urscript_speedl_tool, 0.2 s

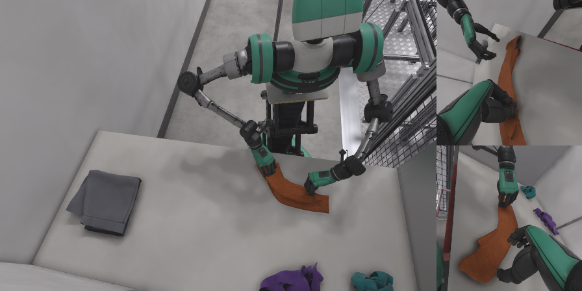R 137 1036 476, 1 100 0, 62 0 -78, 62, tips 15 8 124, 21 85 125, 4 85 125, -12 86 122, -28 88 109. L 339 1083 371, -11 94 -31, 98 4 -21, 0, tips 14 -41 125, 23 -53 126, 4 -53 127, -13 -47 122, -27 -49 109. Base. Camera 1950, -7 87 49, 100 8 0

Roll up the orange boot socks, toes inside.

speedl(in_tool([0.000, 0.000, 0.000, 0.00, 0.00, 0.00]), a=5) # right
rq_move(90) # right
set_thumb([0.000, 0.000, 0.000]) # right
set_index([0.000, 0.000, 0.000]) # right
set_middle([0.000, 0.000, 0.000]) # right
set_ring([0.000, 0.000, 0.000]) # right
set_little([0.000, 0.000, 0.000]) # right
speedl(in_tool([-0.005, 0.021, 0.006, 0.00, 0.00, 0.00]), a=5) # left
rq_move(255) # left
set_thumb([0.000, 0.000, 0.000]) # left
set_index([0.000, 0.000, 0.000]) # left
set_middle([0.000, 0.000, 0.000]) # left
set_ring([0.000, 0.000, 0.000]) # left
set_little([0.000, 0.000, 0.000]) # left
set_base([0.000, 0.000, 0.00])
